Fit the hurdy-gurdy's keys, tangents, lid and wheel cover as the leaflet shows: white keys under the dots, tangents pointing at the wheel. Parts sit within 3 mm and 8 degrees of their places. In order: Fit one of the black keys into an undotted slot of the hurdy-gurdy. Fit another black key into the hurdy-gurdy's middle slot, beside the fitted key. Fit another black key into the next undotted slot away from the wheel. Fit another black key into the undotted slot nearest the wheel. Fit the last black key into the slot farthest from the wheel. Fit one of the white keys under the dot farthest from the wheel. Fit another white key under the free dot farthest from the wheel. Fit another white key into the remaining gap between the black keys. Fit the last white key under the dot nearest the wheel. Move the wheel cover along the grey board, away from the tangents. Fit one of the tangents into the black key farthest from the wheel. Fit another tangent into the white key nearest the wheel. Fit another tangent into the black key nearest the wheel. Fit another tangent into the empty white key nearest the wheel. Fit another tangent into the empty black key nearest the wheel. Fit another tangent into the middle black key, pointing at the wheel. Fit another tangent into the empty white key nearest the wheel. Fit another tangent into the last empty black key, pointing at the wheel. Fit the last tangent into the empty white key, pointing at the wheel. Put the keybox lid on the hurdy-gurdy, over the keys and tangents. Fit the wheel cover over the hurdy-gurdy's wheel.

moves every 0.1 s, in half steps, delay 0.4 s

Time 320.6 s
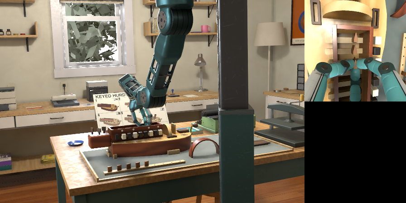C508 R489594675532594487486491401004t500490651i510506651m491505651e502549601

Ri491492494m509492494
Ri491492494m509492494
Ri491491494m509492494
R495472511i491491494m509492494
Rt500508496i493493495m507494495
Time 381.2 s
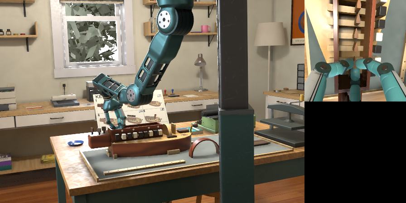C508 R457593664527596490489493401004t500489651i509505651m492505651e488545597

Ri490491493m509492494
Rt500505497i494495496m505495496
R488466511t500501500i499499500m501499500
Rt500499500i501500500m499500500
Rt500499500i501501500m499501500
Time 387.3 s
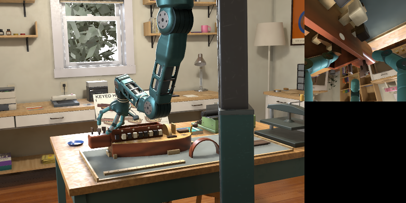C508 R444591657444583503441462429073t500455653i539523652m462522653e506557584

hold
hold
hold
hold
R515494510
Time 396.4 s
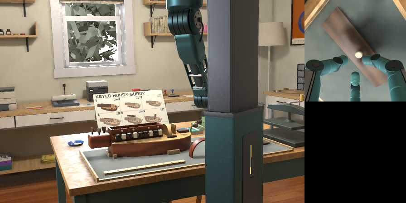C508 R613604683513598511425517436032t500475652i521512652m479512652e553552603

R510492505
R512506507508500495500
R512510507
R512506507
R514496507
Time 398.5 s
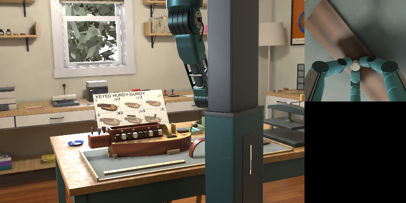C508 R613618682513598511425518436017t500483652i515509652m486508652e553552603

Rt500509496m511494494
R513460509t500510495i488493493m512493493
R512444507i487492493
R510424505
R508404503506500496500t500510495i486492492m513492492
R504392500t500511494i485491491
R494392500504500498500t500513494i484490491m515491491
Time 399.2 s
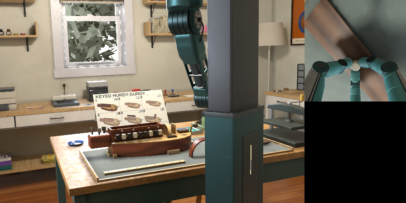C508 R613617682513598511425517436014t500485652i514508651m487507651e554551603

R482400499i484490490
R470412498i483490490m516491490
R456424497502502498500i484490490
R440436494t500512494i484490491m515491491
R428448491t500511494i485491491m514492491
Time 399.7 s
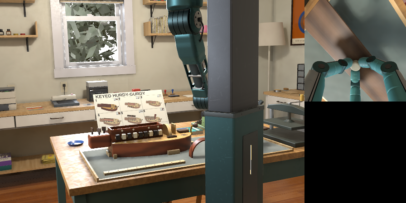C508 R611597682513599511425517436013t500485651i514508651m488507651e552553602

R419460490
R408470491502498500500i486491491m513492492
R392480490i485491491
R379488487t500512494i485490491m514491491
R371490486i484490490m515491491
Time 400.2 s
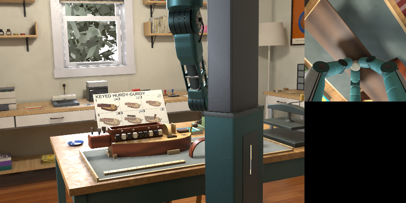C508 R595582680514598511425518436013t500485652i514508651m488507651e547555601

R367492486i484490490
R367496486i484490490
R365498484
R365498484
R365498486
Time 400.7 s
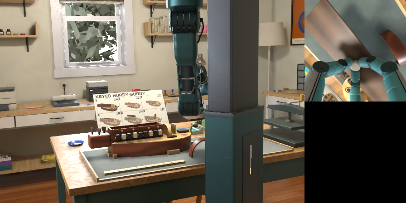C508 R564578678514598512426518436013t500485651i514508651m488507651e535558596

R365498486
R365496484
R365496484
R365496486
R367498484
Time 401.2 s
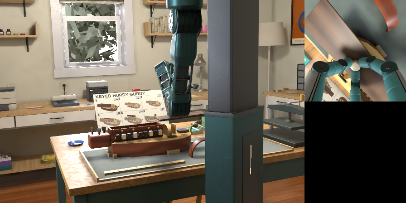C508 R529577675514598512425518436013t500485651i514508651m488507651e523559594

R371500484
R389504486
R411510487
R445516490
R473520492
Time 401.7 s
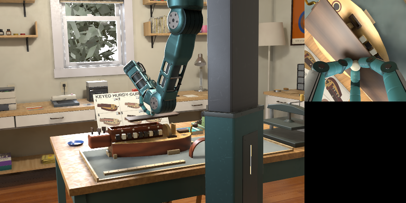C508 R493576672514598512425518436013t500485651i514508651m488507651e508555598

R490514493
hold
R500500496
hold
R500500496498500500500
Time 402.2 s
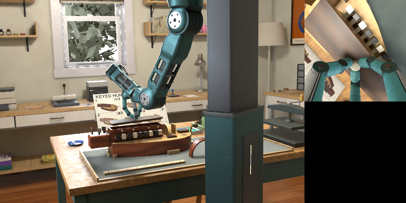C508 R476580670513598512425518436013t500485651i514508651m488507651e497550600

R498504500488500499500
R494510504480500499500i485490490m514491491
R494510504478500498500i485490490
R496510502480500497500i485490491
R498510500488500497500i484489490
R500512496496500500500i484489490m515491491
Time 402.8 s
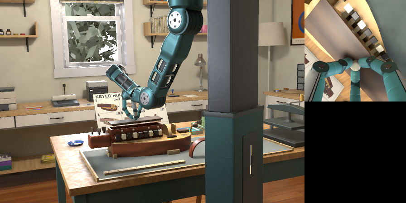C508 R476580670513599510425516436013t500485651i514508651m488507651e497549601

R500508494i484489490
R502504496i484489490
R502500500i484489490m514491491
R504500504i484489490m514491491
R504498504i484489490m514491491
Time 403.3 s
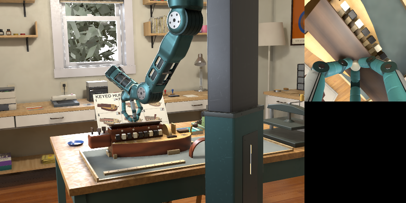C508 R475584672514599493425507434013t500485651i514508651m488507651e494545607

R504498502502500500500i484489490m514491491
R504502498508500501500i484489490m514491491
R504506494514500501500i484489490m514491491
R503508492518500499500i484489490m514491491
R503508492516500499500i484489490m514491491
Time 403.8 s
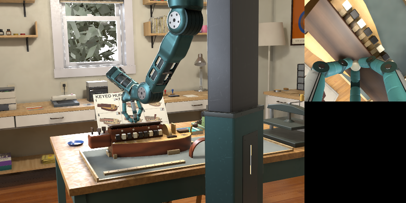C508 R475585673514599494425506434013t500485651i514508651m488507651e495545608

R501508492512500501500i484489490m514491491
R501506492i484489490m514491491
Ri484489490
Ri484489490
Ri484489490
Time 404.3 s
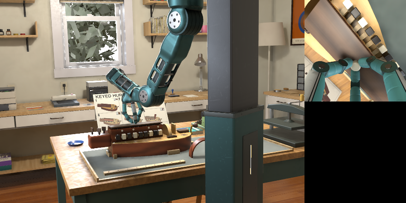C508 R476586672513599504425513435013t500486651i514508651m487507651e497549603

Ri484489490
Rt500509496i488491493m511493494
R500502496t500503499i496497498m504498498
Rt500499500i501500500m499500500
Rt500499500
Rt500498500i501501500m499501500
Rt500498500i502501500m498501500
Rt500496500i503502500m497502500
Rm497502500
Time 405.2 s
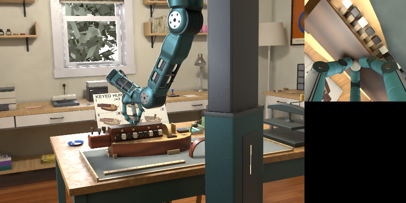C508 R476586672513599507425514435016t500484652i515509652m486508651e497550602

Rt500497500
R498500494t500498500i501501500m497501500
Rt500498500m498501501
Ri501501500m498501501
R500498496
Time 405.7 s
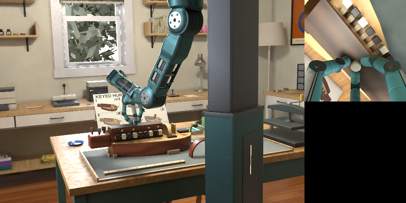C508 R476587672513599506425514435024t500480652i518511652m483510651e498550602

R500496496m498501501
R500494496
R500490496
R498486496
R498490494t500499501
R500496494
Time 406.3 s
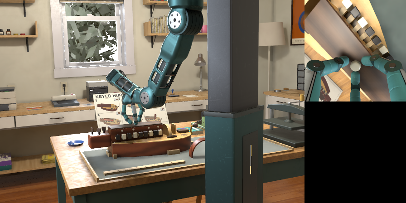C508 R476586672513599506425514435028t500478652i520511652m481511652e497550602

hold
R500500496
R500498496502500500500t500498500i503501501m498501500
R502488494512500505500t500492500i507504501m493504500
R507480490518500507500t500489500i510506500m490506500
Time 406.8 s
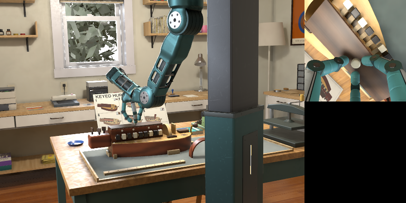C508 R476584672513599507425514435030t500477653i520511652m480512653e497549602

R525480486516502505500
R552484480508504499500
R580496474505510490500
R601506467507516484500
R615514462509522481500
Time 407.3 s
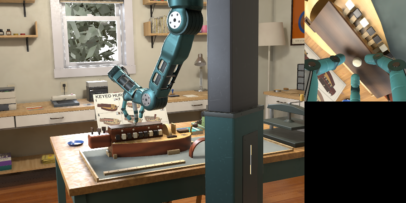C508 R477581671509599514424516437047t500467653i527516653m472516653e499551600

R621518459510524477500
R621520459510526475500
R621522459512528475500
R621522461510526475500
R621522461508524477500
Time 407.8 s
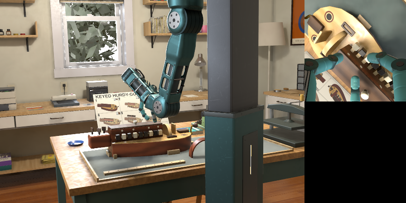C508 R503581665521596519419528449053t500465653i530518652m469518653e511558590

R621522461506520478500
R617522463505516482500
R601522465505512488500
R578522472503506492500
R550522482498502498500
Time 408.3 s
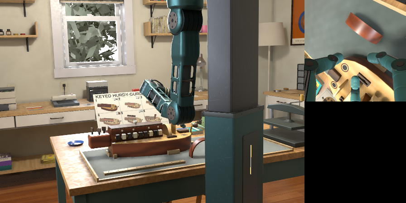C508 R537586655545587519418549472053t500465653i530518652m469518653e524562576

R523522490494500500500
R506514496496500500500
hold
hold
hold
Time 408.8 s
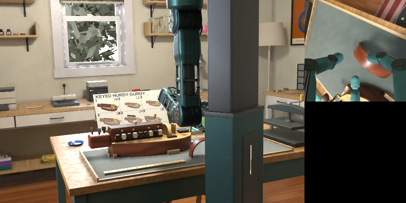C508 R559591649552584516419555478053t500465653i530518652m469518653e530563565

hold
hold
R496504494
R494506494
hold
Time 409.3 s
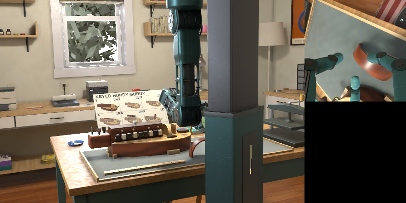C508 R559592649553584515419555477053t500465653i530518652m469518653e530563565

hold
hold
R498520496
R500538498
R500544498
R498538496500500502500
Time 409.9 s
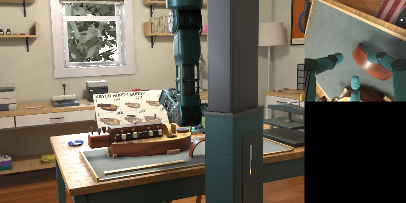C508 R559593649553584515420555477053t500465653i530518652m469518653e530563565

R496530496
R498522496
R498514496
hold
hold
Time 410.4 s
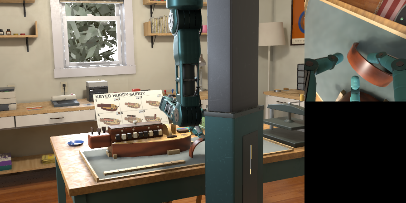C508 R559601649552584515419554477053t500465653i530518652m469518653e530563565

Rt500504500i498499500m503498500
Rt500506500i496498500m505497500
Rt500506500
Rt500506500i496498500m505497500
Rt500506500i496498500m505497500
Rt500506500i496498500m505497500
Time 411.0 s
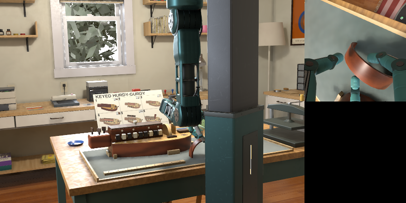C508 R559603649552584515419554477052t500466653i530517652m470517653e530563565

Rt500506500i501500500m500500499
Rt500506500
Rt500506500
Rt500506500
Rt500506500
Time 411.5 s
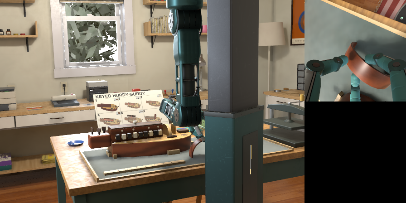C508 R559603649552584515419554477037t500476653i526515653m476514653e530563565

Rt500506500m500500501
Rt500506500
Rt500506499
Ri499500500m501499500
Rt500504498i494496499m507496498
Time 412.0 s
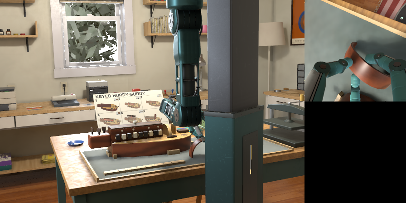C508 R559603649552584515419554477032t500486653i527516653m475514652e530563565

Rt500507496i488493496m513493495
Rt500507495i487493495m513492494
Rt500505497
Ri487493495m513493495
Rt500502499i486492494m513493494
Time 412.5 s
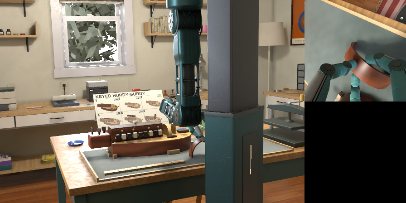C508 R559603649552584515419554477026t500494652i526515653m476514653e530563565

Rm514493494
Rm514492494
R498500494502500498500i485492493m515492493
R496490494514500495500i485492493m515492493
R496478494529502490500i484492493m516492493
R497472492543510491500i484492493m516492492
R497470492552518498500t500502499i483492493m518492492
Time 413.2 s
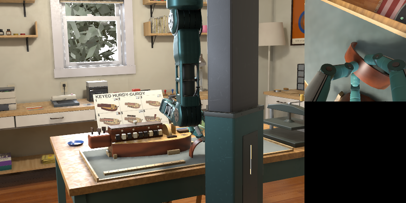C508 R559603649552584515419554477021t500498649i525514652m477513652e530563565

R497470492562524505500t500503499i482491492m518491491
R496468494570528509500i483492492m518492492
R494470496573526513500t500502499i483492492m518492492
R490472497573524519500i482492493m518492492
R488472499570524527500i482492493m518492492
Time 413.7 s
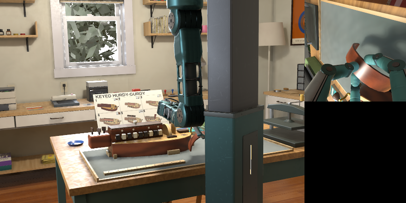C508 R559596649558572537421561505020t500499649i524514652m478513652e532562559

R486472501566522535500t500501500i482492493m518493492
R484472505561522545500i482492492m518493492
R481474509552520554500i482493492m519493492
R479476512548520560500i481493492m519493491
R477480512543518563500i481493492m519493491
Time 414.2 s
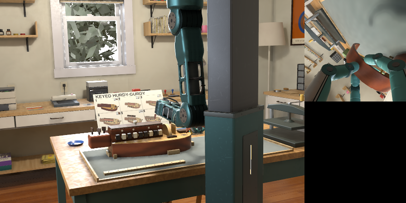C508 R558586650560549564421525555020t500499649i524514652m478513652e535562555

R475484512541518565500i481493492m519493492
R475488512539520565500i481493492m519494492
R473490514537520567500i481493492m519494492
R473492516535518569500t500501500i481493492m519494492
R475494514533518569500i481493492m519494492
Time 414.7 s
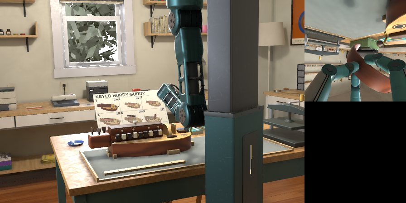C508 R553580654550545574435463566020t500499649i524514652m478513652e534562555

R475496514529518570500t500500499i481494492m519494492
R475498514527518572500t500500499i481494492m519494492
R475496514525520572500t500499500i481494491m519494491
R475496514519520574500i480494491m520494491
R475496514512520575500t500500501i481494492m520494492
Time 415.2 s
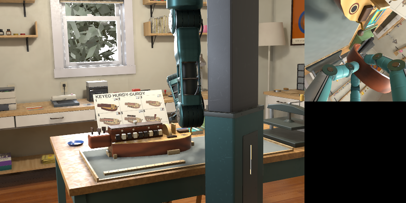C508 R546576660534545582493414550020t500499649i524514652m478513652e531562554

R477496516508522575500i481494492m520494492
R477496516506522575500i480494492m520494491
R477496516504524575500i480494492m520494491
R477496516500526574500i480494492m520494491
R475496516495528574500i480494492m520494491
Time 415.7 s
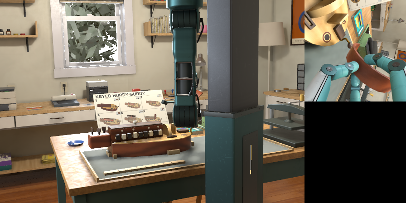C508 R539573666519549585560425530020t500498649i524514652m478513652e527562555

R475494516491530573500i480494492m520494491
R475492516489532571500i480494492m520494491
R475494516487534569500i480494492m520494491
R475494518483538567500i480494492m520494491
R472492520479540565500i480494492m520495491
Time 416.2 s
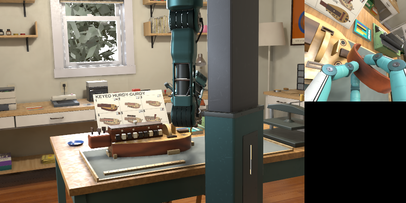C508 R532571672504558581598482508020t500499650i524514652m478513652e526563561

R470492520477542562500i480494492m520495491
R470494522477544560500i480494492m520495491
R466496526478546558500i480494492m520495491
R464502525476546556500i480495492m521495491
R464510523478542549500i480495492m521495491
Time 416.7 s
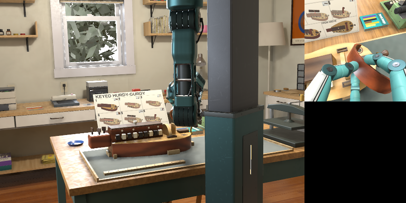C508 R525569678491569571586541471020t500499650i524514652m478513652e528563565

R468518520481536539500i480495492m521495491
R477530512484524523500i480495492m521495491
R488540505487512511500t500499500i480494492m521495491
R494538498486504503500i480494492m521495491
R498530496484502499500i480494492m521495491
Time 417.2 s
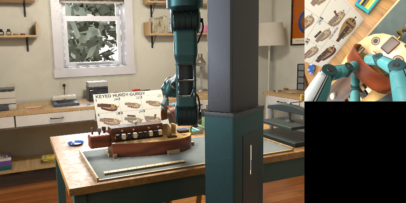C508 R516569685482577562543563435020t500499650i524514652m478513652e529563570

R500516496490500497500i480494491m521495490
Ri480494491m521495490
R500504494i480494492m521495491
Ri480494491m520495491
Ri480494491m520495491
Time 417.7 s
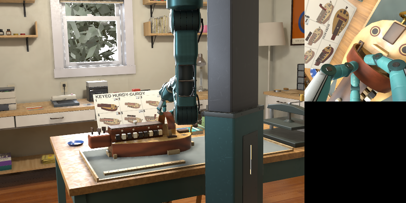C508 R513577687481583552528555422021t500498650i524514652m478513652e529563574

Ri480494491m520495491
Ri480494492m520495491
Ri480494492m520495491
Ri480494492m520495491
R500502494i480494492m520495491
Ri480494492m520495491
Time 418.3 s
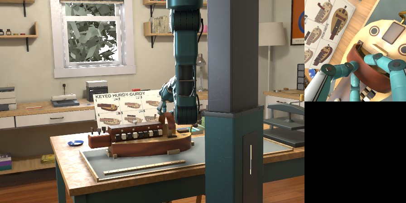C508 R513578687481584551529555422021t500498650i524514651m478513652e529563574

Ri480494492m520495491
R502508496504500506500i480494492m520495491
R508516497509500519500i480494492m520495491
R512522495512500523500i480494492m520495491
R512524495511500517500i480494492m520495491
R508520497505500510500i480494492m520495491
Ri480494492m520495491
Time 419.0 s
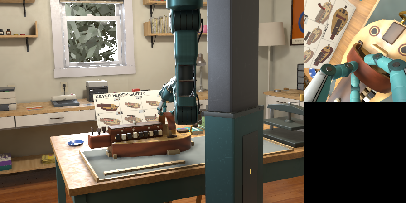C508 R513578687479583552528556422021t500498650i524514651m478513652e529563573

R500504496i480494492m520495491
Ri480494492m520495491
Ri480494492m520495491
Ri480494491m520495491
R500504494502500500500i480494491m520495491
